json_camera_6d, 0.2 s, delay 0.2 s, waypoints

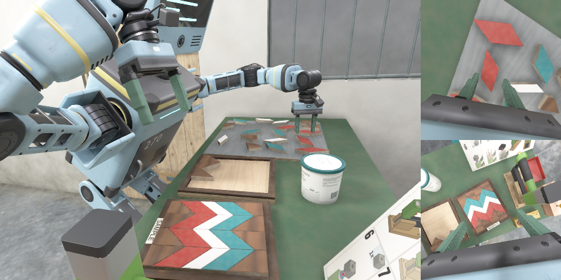R -80 -54 465, 33 93 14, -44 28 -85, 110. L 395 -42 1049, 6 93 36, -100 4 8, 51. Base. Camera 444, -7 -93 -36
{"right": {"position": [-0.080, -0.054, 0.465], "rotation": [0.837, -0.222, -0.500, -0.436, 0.282, -0.855], "gripper": 0.110}, "left": {"position": [0.395, -0.042, 1.049], "rotation": [-0.059, 0.367, -0.928, -0.996, 0.039, 0.079], "gripper": 0.051}, "base": [0.000, 0.000, 0.000]}

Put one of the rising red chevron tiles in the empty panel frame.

{"right": {"position": [-0.079, -0.054, 0.466], "rotation": [0.841, -0.208, -0.500, -0.435, 0.288, -0.853], "gripper": 0.110}, "left": {"position": [0.396, -0.037, 1.051], "rotation": [-0.059, 0.367, -0.928, -0.996, 0.042, 0.079], "gripper": 0.051}, "base": [0.000, 0.000, 0.000]}
